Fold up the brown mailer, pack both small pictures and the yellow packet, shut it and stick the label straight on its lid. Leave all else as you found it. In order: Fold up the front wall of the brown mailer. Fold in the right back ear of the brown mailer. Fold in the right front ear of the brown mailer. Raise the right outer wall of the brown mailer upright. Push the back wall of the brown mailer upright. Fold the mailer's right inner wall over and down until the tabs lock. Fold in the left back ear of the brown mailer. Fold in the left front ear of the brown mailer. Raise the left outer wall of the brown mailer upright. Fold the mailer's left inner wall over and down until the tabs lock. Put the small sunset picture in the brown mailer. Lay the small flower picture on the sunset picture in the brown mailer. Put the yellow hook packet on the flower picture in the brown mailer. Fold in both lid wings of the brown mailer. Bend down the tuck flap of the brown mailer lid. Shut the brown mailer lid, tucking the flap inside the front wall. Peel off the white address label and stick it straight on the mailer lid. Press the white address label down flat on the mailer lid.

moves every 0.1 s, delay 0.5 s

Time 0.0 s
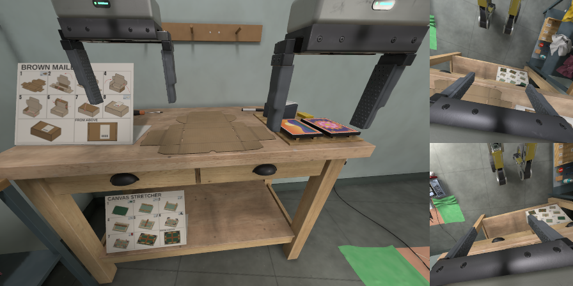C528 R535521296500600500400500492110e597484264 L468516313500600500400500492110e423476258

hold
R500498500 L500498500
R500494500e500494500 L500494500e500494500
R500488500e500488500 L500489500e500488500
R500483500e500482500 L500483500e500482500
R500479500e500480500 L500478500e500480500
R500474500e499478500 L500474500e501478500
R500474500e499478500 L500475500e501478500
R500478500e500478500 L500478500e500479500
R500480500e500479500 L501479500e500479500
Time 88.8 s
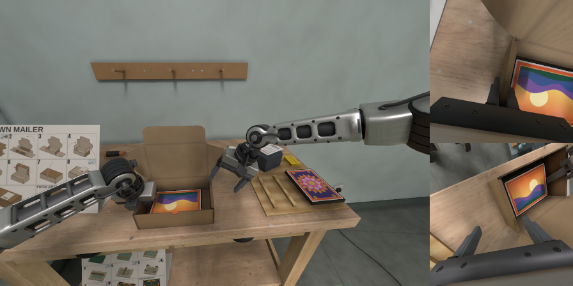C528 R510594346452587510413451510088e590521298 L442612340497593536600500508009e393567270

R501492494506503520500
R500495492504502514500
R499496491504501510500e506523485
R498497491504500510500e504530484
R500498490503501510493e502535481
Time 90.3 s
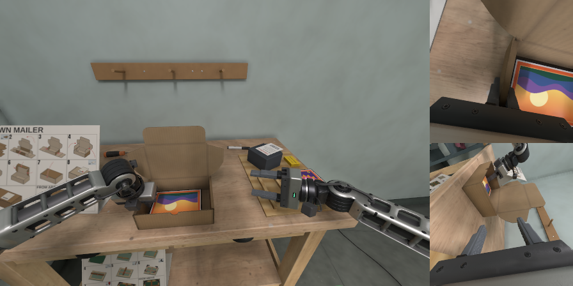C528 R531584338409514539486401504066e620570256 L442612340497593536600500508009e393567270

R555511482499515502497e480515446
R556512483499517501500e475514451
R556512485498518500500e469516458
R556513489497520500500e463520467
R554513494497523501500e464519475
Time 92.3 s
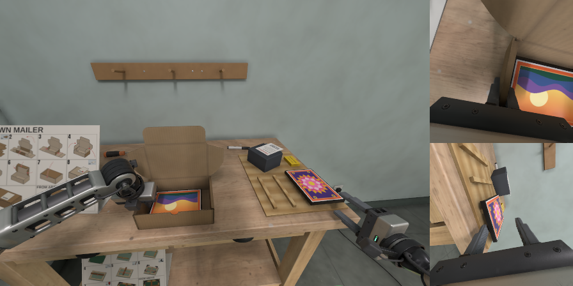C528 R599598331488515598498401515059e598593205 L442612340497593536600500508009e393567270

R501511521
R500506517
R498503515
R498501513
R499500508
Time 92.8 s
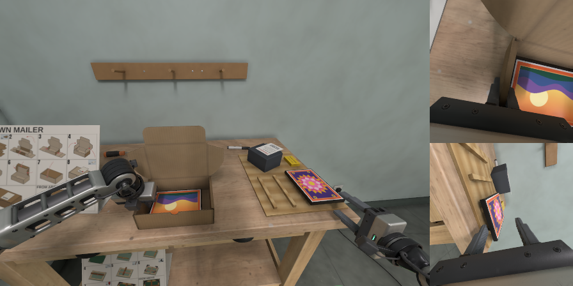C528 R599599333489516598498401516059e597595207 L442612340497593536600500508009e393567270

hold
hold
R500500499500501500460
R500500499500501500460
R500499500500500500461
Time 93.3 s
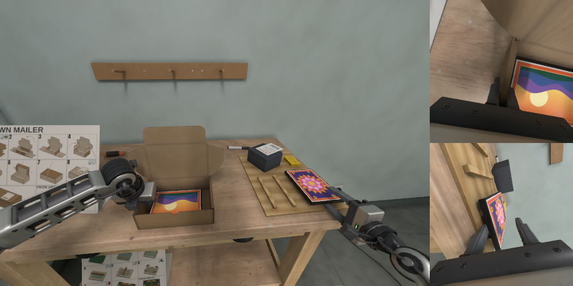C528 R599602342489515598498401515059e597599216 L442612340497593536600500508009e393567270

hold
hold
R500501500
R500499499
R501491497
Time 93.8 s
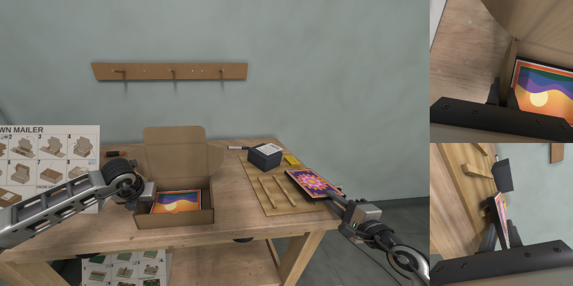C528 R599602342490516598499401516019e596600217 L442612340497593536600500508009e393567270

R501482494
R500476493
R497475494501499500500
R483475494499493501500
R468475494496486501500
R459478494495482501500
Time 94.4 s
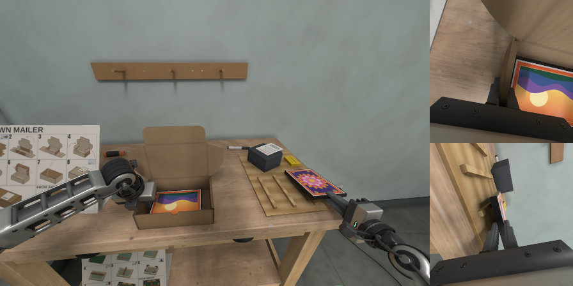C528 R599601342489516598498401516013e596599217 L442612340497593536600500508009e393567270

R457481494495481501500
R457484493495481501500
R458485492496481500500
R459488492496481500500
R459489491496482500500
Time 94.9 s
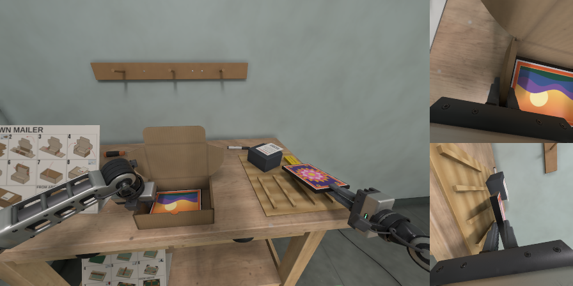C528 R592589338479520596497402520012e600597216 L442612340497593536600500508009e393567270

R459490490497482501500
R460491489497481502500
R461491489497481503500
R462490489498481503500
R462489489499482504500
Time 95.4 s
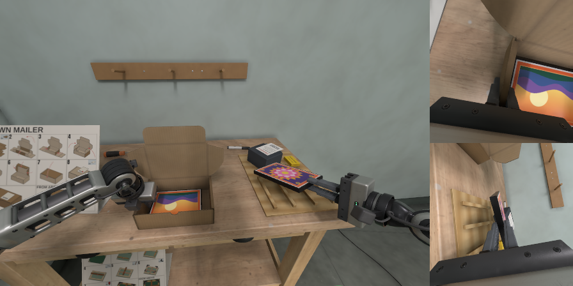C528 R570581335448529580489404527012e612588223 L442612340497593536600500508009e393567270

R463489490500482505500
R461490493501482506500
R459490497502481505500
R456492505503482502500e475513546
R453495512505482500500
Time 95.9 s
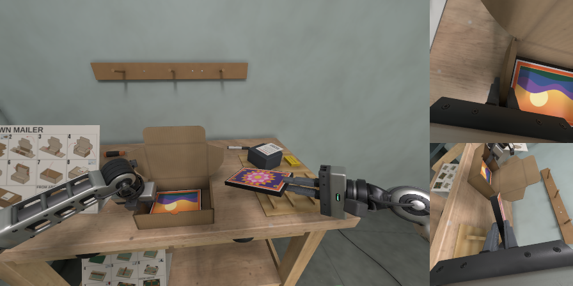C528 R548576329423532555482406529012e616583236 L442612340497593536600500508009e393567270

R452498517506483496500
R455501520506484493500
R458503521505486490500
R461505521505487488500
R463506521505488487500
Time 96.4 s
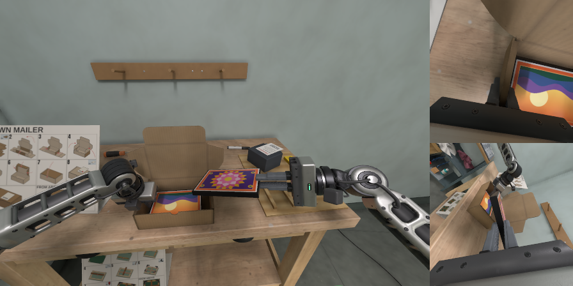C528 R527571327407525526479404520012e609587255 L442612340497593536600500508009e393567270

R467507519504490487500
R480504512502494492500
hold
hold
hold
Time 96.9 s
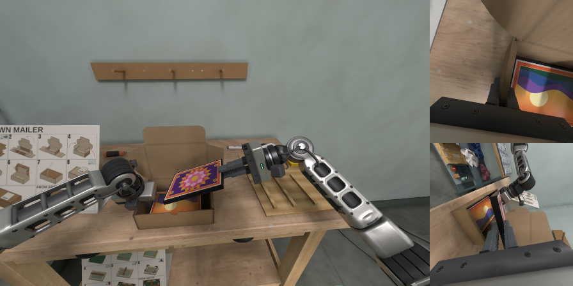C528 R503572337408539500461408503012e590584284 L442612340497593536600500508009e393567270

R491512500500500502500
R483525500
R481528500499500502500
R485522500500500502500
R487519499500500502500
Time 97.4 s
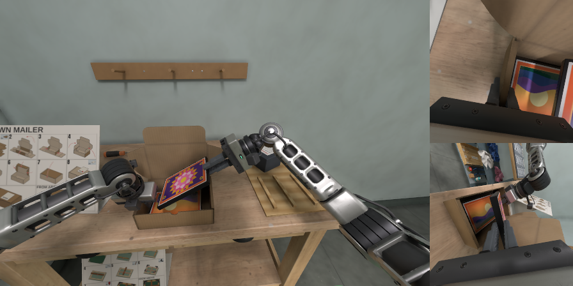C528 R494574342414550492450414496012e580577294 L442612340497593536600500508009e393567270

R488515499
R489512499500500496500
R490510499501500489516
R493511498502500484500
R495513498502500481524
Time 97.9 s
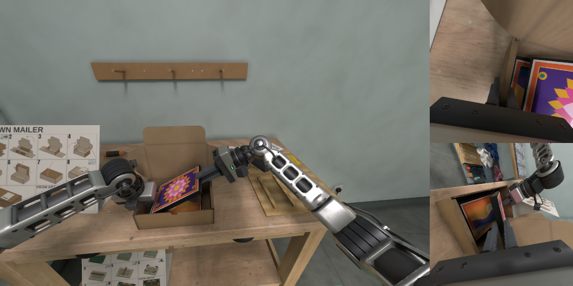C528 R487585342413548492452413496012e576582292 L442612340497593536600500508009e393567270

R497509500502500481500
R498508500501500482508
R498510500501500483500
R499512500502500482509
R498513499502500482500
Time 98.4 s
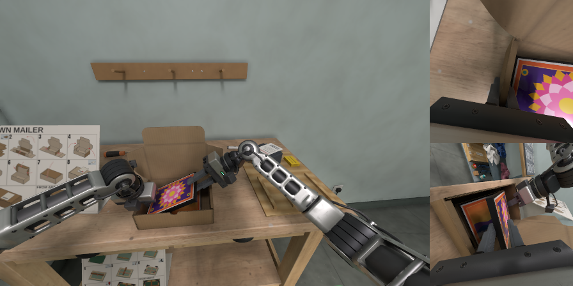C528 R482592342419558493442419495029e572581294 L442612340497593536600500508009e393568270

R498512499502500483511
R497513499502500483500e477490506
R497514500502500483513
R495515499501500483500
R496513500501500483514
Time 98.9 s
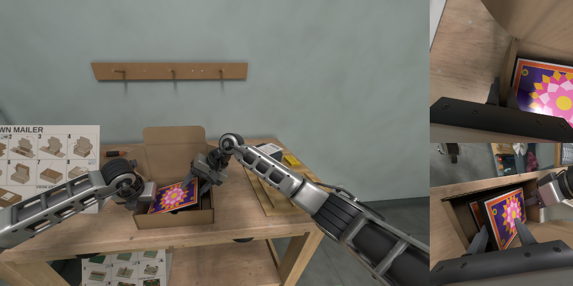C528 R480597342443582495419442493055e566572301 L442612340497593536600500508009e393567270

R499506500502500483500
R505498500502500484507
R505484500501500490500
R502472500
R500466500
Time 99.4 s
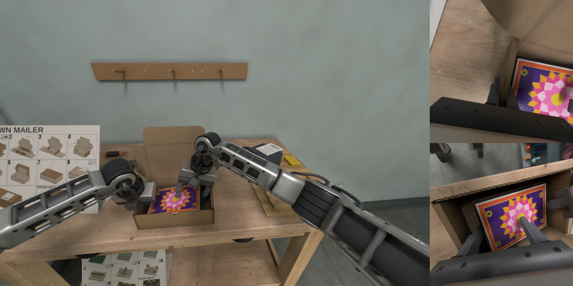C528 R479605341472596497404472492079e554566304 L442612340497593536600500508009e393567270

R500468500
R500480500
R500493500
hold
hold
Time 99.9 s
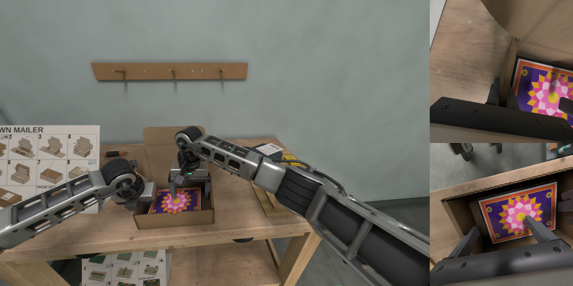C528 R480600341493600499401493491100e545558306 L442612340497593536600500508009e393568270

R520492497503510505497e530512501
R540484494506521510500e561516500
R552480494507527513500e571515495
R550480494505528513497e565511489
R550481498503529513500e560510484
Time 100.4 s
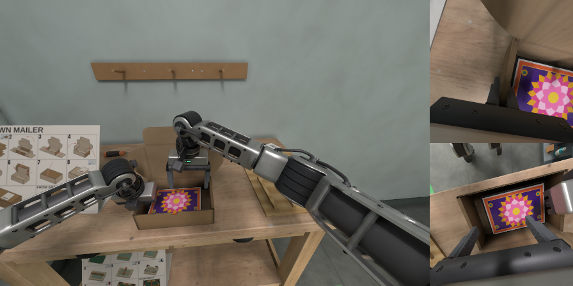C528 R480591342493600499401493491100e545553307 L442612340497593536600500508009e393568270

R552482503501531513497e554509481
R552486511499533513500
R551492518498535512497
R550498525497535511500
R549502528496534510497
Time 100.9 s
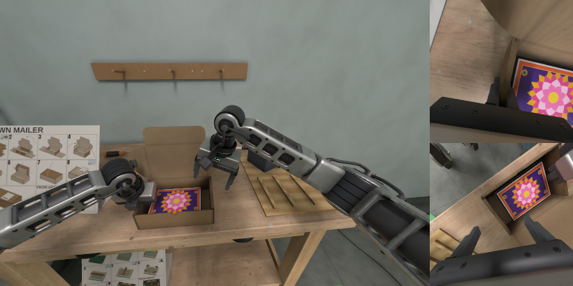C528 R501583339477596515408474529094e571559305 L442612340497593536600500508009e393568270

R549505528496533510500
R550507525497532510497
R553508520498531510500
R554508515498529510497
R555507510499528512500e524505472
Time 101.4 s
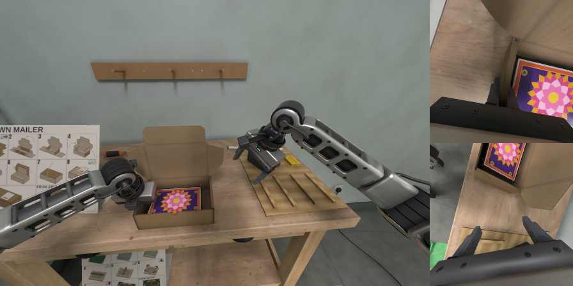C528 R528578348470591530450458576085e594562294 L442612340497593536600500508009e393567270

R554507507500528513497
R555507507501528514500
R554507509502529515500
R551510517502532517500
R545514527502534519500
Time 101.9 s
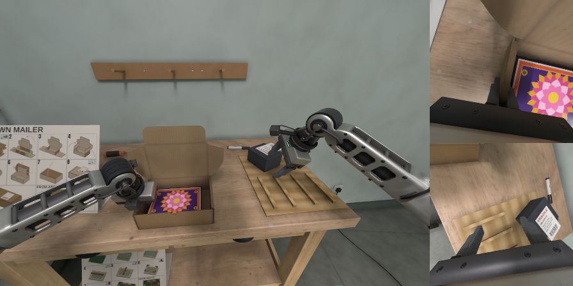C528 R556582359473587541508459591079e607564283 L442612340497593536600500508009e393567270

R536518538502536518500
R526520546503536517500
R518519551504534516500
R513518553504533514500
R509517554505532512500
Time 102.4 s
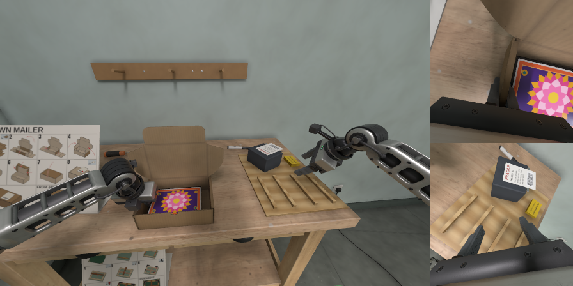C528 R584586365477578558565468569076e617565268 L442612340497593536600500508009e393567270

R506515551505529511500
R503509532503518506500
hold
R499498501501501499500
R498498500501500500500
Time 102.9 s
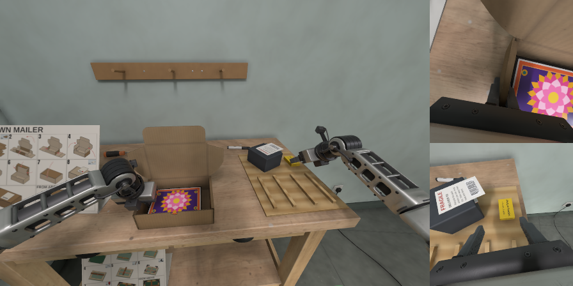C528 R597597391496570571599492514076e606572279 L442612340497593536600500508009e393567270

hold
R499501502
R500509505
R501517509
R501522512
